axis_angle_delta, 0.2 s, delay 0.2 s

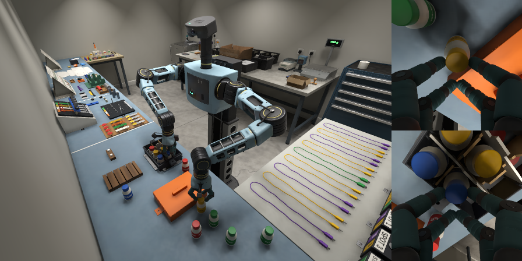R 383 82 86, 0 0 -100, -71 -71 0, 26, tips 19 -21 131, 19 21 131, -19 5 132, -19 -8 132. L 422 403 83, -1 0 -100, 71 -70 0, 28, tips 19 22 131, 19 -22 131, -19 -6 131, -19 8 131. Base. Camera 723 778 768, -49 -65 -57, -79 62 -3

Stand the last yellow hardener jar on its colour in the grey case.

right position: 0.0 0.0 1.0; rotation: 0.31 0.92 0.26 0.1; gripper: 4.7; thumb: 0.0 -1.1 0.0; index: 0.0 0.9 0.0; middle: 0.0 2.2 -0.1; ring: 0.0 -2.0 -0.1
left position: 0.0 0.0 0.3; gripper: 1.0; thumb: 0.0 -0.6 -0.1; index: 0.0 0.9 -0.2; middle: 0.0 1.0 -0.4; ring: 0.0 -1.0 -0.4
base: 0.0 0.0 0.0
